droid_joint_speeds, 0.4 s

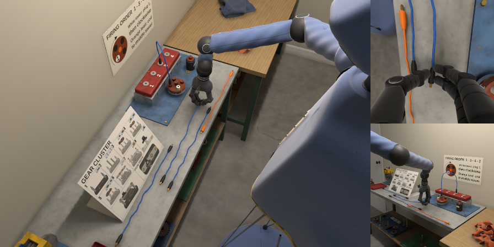R joints 60 39 -82 86 -73 -21 113, 757 -240 836, 1 6 -100, 95 31 3, 6, tips 0 -16 176, 15 12 178, -15 14 178. Torso joints 923. Base. Camera 2 592 2148, 43 -41 -80, -69 -72 -1

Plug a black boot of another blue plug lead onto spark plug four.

[-0.15, 0.33, 0.39, 0.15, 0.44, 0.42, 0.26, 1.00, 0.000, 0.000, 0.000, 0.000, 0.000, 0.000, 0.000, 0.000, 0.000, 0.000, 0.000, 0.000, 0.000]
